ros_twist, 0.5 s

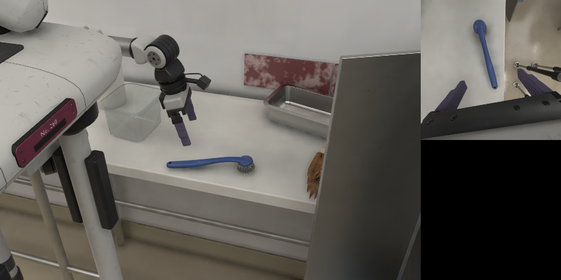R 495 -214 139, 5 -24 -97, -98 -21 0, 110. Camera -411 -574 788, 77 26 -58, 30 -95 -2

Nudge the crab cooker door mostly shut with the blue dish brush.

twist: {linear: {x: 0.010, y: 0.039, z: -0.025}, angular: {x: -0.03, y: 0.00, z: 0.02}}
gripper: {position: 0.110}
